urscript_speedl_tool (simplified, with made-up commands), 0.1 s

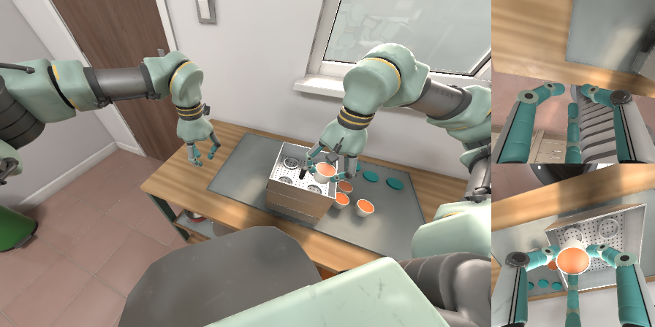R 220 339 297, 0 100 0, -39 0 92, 47, tips 0 -31 146, 28 16 146, -28 16 146. L -138 365 371, 0 100 -1, 95 1 30, 31, tips 0 23 146, 21 -12 147, -20 -12 146. Base. Camera 1298, 0 73 69, 100 0 0

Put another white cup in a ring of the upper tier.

right: speedl(in_tool([0.003, 0.000, 0.069, 0.00, 0.00, 0.00]), a=5)
right: rq_move(196)
right: set_thumb([0.000, 0.000, 0.000])
right: set_index([0.000, 0.000, 0.000])
right: set_middle([0.000, 0.000, 0.000])
left: speedl(in_tool([0.000, 0.000, 0.000, 0.00, 0.00, 0.00]), a=5)
left: rq_move(200)
left: set_thumb([0.000, 0.000, 0.000])
left: set_index([0.000, 0.000, 0.000])
left: set_middle([0.000, 0.000, 0.000])
set_base([0.000, 0.000, 0.00])
